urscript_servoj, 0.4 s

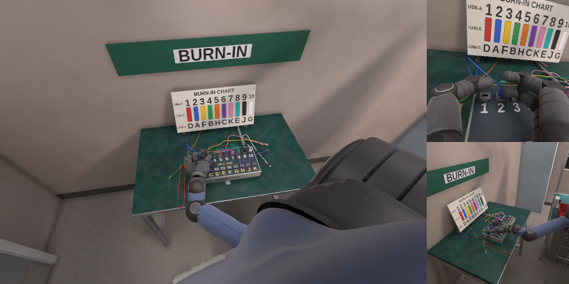R joints -10 11 -23 106 58 -24 87, 678 -346 101, 79 -53 -31, -53 -85 8, 17, tips 0 -20 159, 15 18 160, -15 20 159. Torso joints 943. Base. Head -35 50. Camera 113 -48 954, 53 -37 -77, -57 -82 0
servoj([-0.1831, 0.1990, -0.3996, 1.8503, 1.0077, -0.4212, 1.5148])
rq_move(227)
set_thumb([0.000, -0.020, 0.159])
set_index([0.015, 0.018, 0.160])
set_middle([-0.015, 0.020, 0.159])
set_torso([0.943])
set_base([0.000, 0.000, 0.0000])
set_head([-0.6096, 0.8740])

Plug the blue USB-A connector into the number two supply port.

servoj([-0.1840, 0.1983, -0.3990, 1.8485, 1.0042, -0.4214, 1.5222])
rq_move(230)
set_middle([-0.015, 0.016, 0.160])
set_torso([0.942])
set_base([0.000, 0.000, 0.0003])
set_head([-0.6075, 0.8730])
